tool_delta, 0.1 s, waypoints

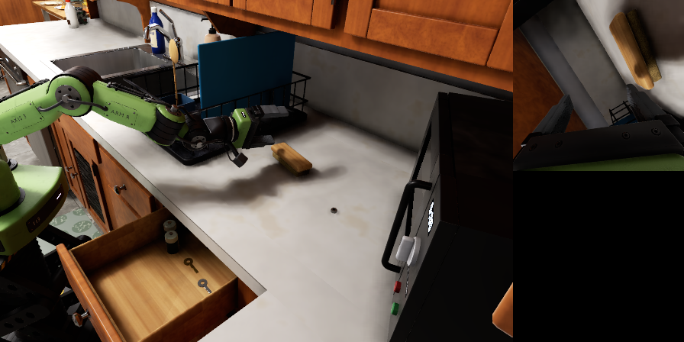R 63 409 839, 88 13 46, -27 93 26, 94. Camera 1438, 2 55 84, 100 -3 0

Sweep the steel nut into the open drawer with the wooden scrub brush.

R454520552502494498500
